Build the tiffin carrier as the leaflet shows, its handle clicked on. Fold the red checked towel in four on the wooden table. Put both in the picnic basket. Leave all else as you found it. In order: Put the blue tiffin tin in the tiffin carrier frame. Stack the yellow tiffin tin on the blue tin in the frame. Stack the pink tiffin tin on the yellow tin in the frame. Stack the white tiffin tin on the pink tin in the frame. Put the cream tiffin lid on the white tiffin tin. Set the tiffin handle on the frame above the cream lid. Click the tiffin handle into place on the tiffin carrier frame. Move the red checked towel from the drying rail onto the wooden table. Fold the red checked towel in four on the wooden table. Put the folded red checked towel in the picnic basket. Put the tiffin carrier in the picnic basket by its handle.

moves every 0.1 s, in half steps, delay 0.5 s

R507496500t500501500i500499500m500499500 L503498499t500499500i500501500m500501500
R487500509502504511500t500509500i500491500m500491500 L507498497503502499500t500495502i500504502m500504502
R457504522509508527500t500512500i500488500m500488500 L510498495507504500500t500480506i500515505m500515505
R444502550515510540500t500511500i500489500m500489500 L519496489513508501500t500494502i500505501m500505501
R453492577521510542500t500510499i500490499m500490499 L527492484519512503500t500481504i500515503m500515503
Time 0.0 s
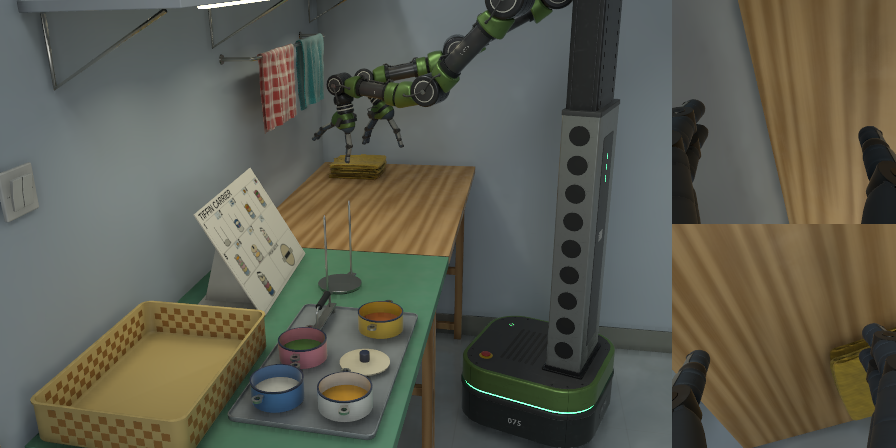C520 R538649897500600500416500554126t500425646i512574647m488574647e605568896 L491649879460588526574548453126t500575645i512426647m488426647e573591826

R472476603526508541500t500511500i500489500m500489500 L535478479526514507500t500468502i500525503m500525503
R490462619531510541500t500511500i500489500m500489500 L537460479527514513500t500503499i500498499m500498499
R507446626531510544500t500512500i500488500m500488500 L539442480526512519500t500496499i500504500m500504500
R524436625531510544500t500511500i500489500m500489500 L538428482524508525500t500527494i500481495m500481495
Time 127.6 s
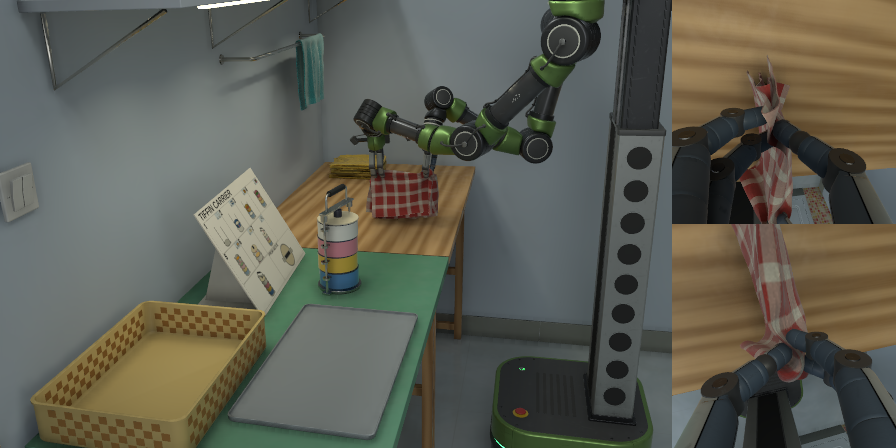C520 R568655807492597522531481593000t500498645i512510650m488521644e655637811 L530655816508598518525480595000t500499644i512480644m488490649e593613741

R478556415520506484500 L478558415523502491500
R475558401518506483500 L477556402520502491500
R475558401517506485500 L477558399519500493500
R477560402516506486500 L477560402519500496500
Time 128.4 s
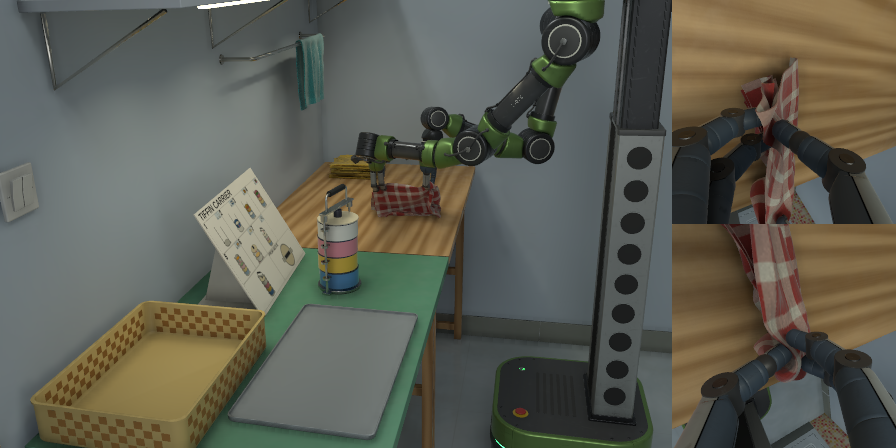C520 R567670807505587548529452583000t500498645i512510650m488521644e651636807 L530670816514588546522452585000t500499644i512480644m488490649e593618732

R485540434507502497500 L485540434
R490530449t500516491 L489528450504500500500m500523490
R496516469500500500500t500505496i500488494m500503501 L493514470t500498497i500497501m500512494
R498506485t500482500i500509497m500510502 L498506485t500521502i500490502m500491498
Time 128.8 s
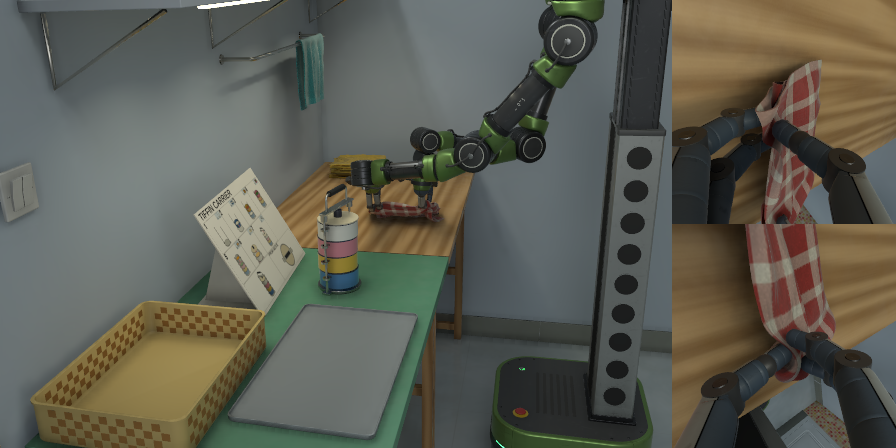C520 R564679792513582555527444578000t500498645i512510650m488521644e644633802 L527679802515583554521444580000t500499644i512480644m488490649e592619726

R502502497t500467500i500524497m500514502 Lt500535502i500485502m500480498
Rt500465500i500528498m500512501 Lt500537502m500472498
Rt500478500i500521500 Lt500523500m500479499
Ri500509499 Li500494500m500489499
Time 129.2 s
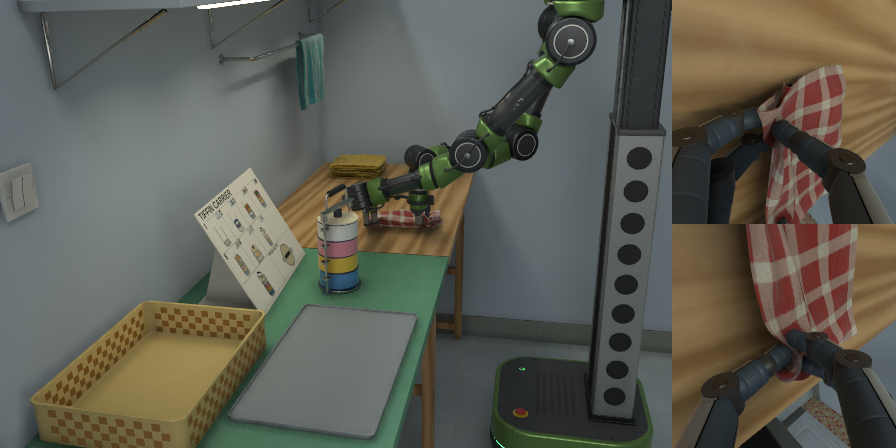C520 R561687779515579560526438574000t500498645i512510650m488521644e635629794 L523687789515578560520438576000t500499644i512480644m488490649e585615721

Rt500493501i500502500 Lt500502500i500494501
R500500500t500492501 L503500499m500495501
R499496497t500491501 L502496497498500499500i500494501m500495501
R497492493t500490501 L503490492m500494501
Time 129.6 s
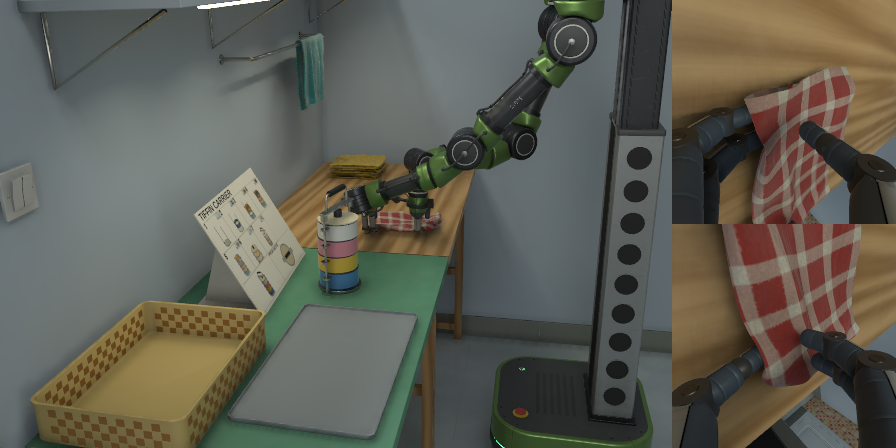C520 R560688778515579560526439574046t500470645i512531647m488534646e635629794 L523688788515578560520438576046t500532646i512468646m488470647e585615721

R496484483497500501500 L501482484496498500500i500494501
R495474475493500503500t500492500 L499472476492500502500m500496500
R494460468484500506500t500494500 L497460467482500503500i500500499m500500499
R494452468473500509500t500501500 L496450466471502505500i500503500m500502500
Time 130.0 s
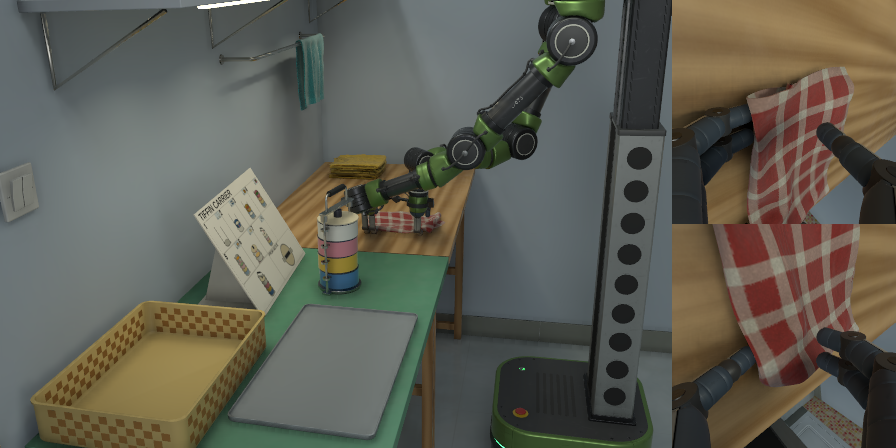C520 R560688778515579559526439575052t500467645i512536647m488536646e635629794 L523688788515579560520438576054t500537646i512466646m488466646e585615721

R499454480455498514500t500504500 L497452479452502508500
R502460497439498521500t500505500 L500458496437502509500i500502500m500502500
R506466516432498525500 L505466515430502510500
R509470527433498526500 L506470528430502510500
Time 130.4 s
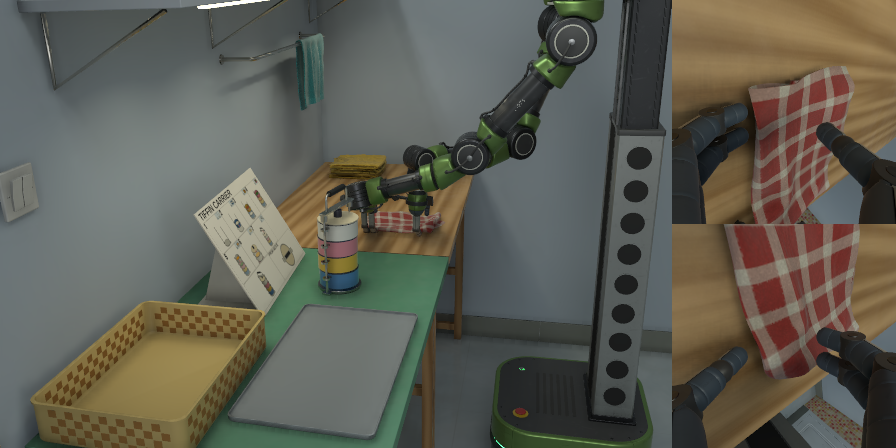C520 R559684774514581557527442577061t500458646i512536647m488536646e635628793 L522684784515581556520442579059t500537646i512461647m488461647e589619719

R510476528447498523500 L508476529442502505500
R509484523463500517500 L507482523457502504500
R506492513479500510500 L506490513476500501500
hold
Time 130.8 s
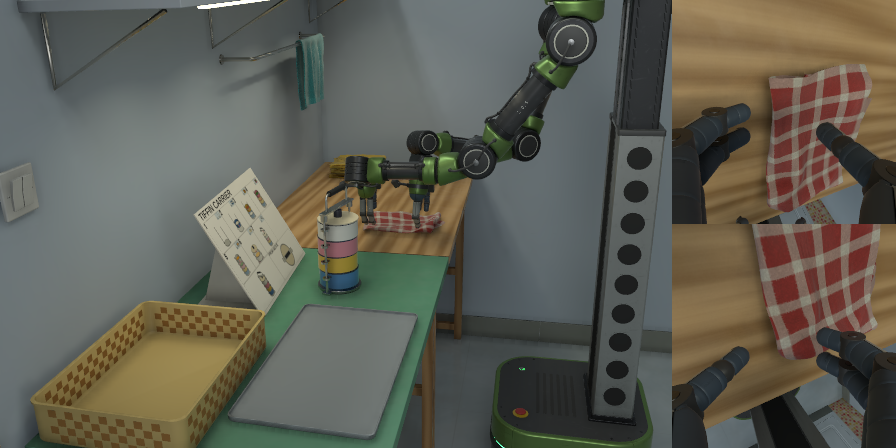C520 R558678771506594534530466589057t500461646i512536647m488536646e639631797 L521678781512594532523466591056t500537646i512464647m488464647e593621720

hold
hold
hold
hold
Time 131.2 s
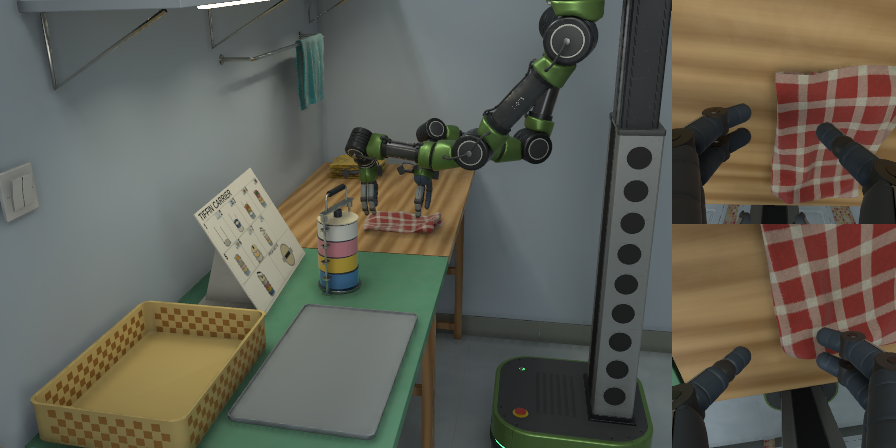C520 R560674775493600503532499595056t500462646i512536647m488536646e652636807 L522674785508600499525499597056t500537646i512464647m488464646e591617730

hold
R500494500 L503494499
R501486498e496486500 L501486498e497486501
R501470498e496470500 L501470498e497470501
R503454499e496456500 L501454498e497454501
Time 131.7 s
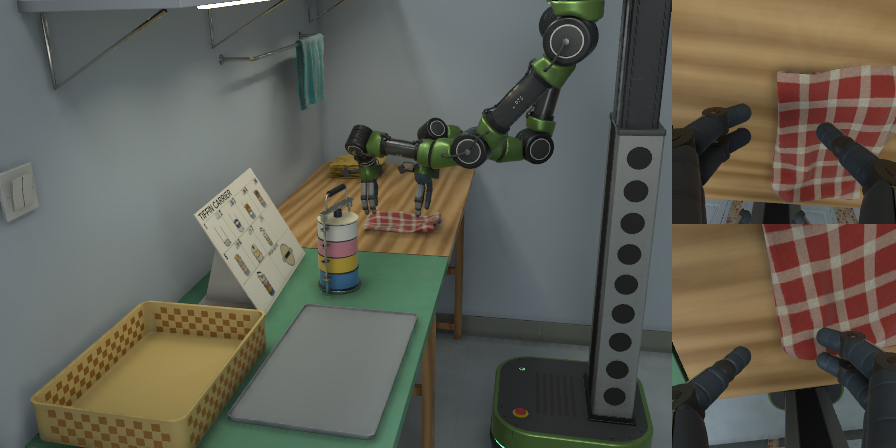C520 R559674775492600502532500595056t500462646i512536647m488536646e653636807 L522674785508600498525500597056t500537646i512464647m488464646e591617731

R503440499e496448500 L503440499e497448501
R502436501e494446498 L503436499e497446501
R502440501e496446500 L503438499e497446501
R502446501e496446500 L503444499e497446501
